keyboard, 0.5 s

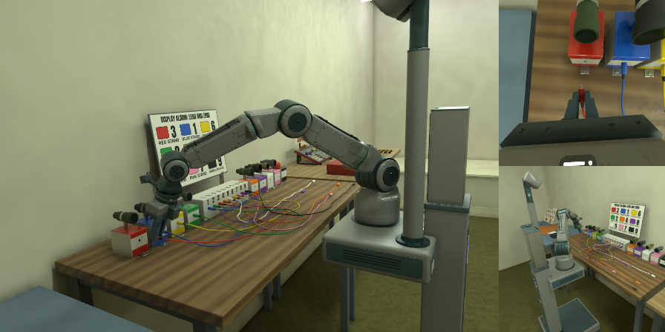R -290 365 962, -35 92 15, 39 0 92, 10. Base. Camera 440, -1 18 98, 100 5 0

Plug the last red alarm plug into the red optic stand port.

> a30 f18 w19 e6 x10
